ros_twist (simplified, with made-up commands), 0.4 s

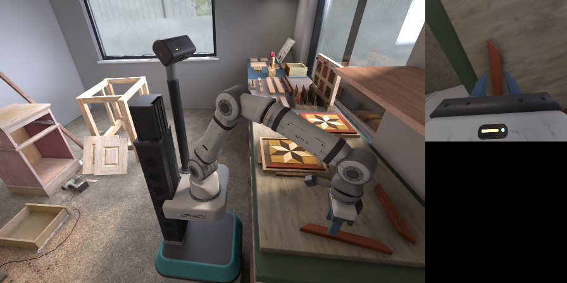R 513 -309 77, -1 0 -100, 20 98 0, 41. Base. Camera 247 -730 630, -15 83 -54, 99 14 -5

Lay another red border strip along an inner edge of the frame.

twist: {linear: {x: -0.002, y: 0.000, z: -0.052}, angular: {x: 0.00, y: 0.00, z: 0.00}}
gripper: {position: 0.041}
cmd_vel: {linear: {x: 0.000, y: 0.000}, angular: {z: 0.000}}
